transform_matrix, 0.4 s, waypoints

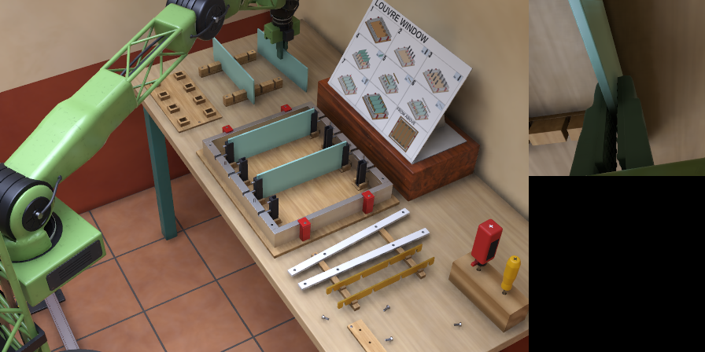R 1158 191 41, 0 0 -100, 97 -23 0, 5. Base. Camera -417 -1197 1493, 53 50 -69, 68 -73 -1
matrix: 0.227 0.974 -0.002 1.158 0.974 -0.227 0.000 0.191 0.000 -0.002 -1.000 0.041; gripper: 0.005
base: 0.000 0.000 0.000

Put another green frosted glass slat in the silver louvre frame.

matrix: 0.227 0.974 0.000 1.158 0.974 -0.227 0.000 0.191 0.000 -0.001 -1.000 0.063; gripper: 0.000
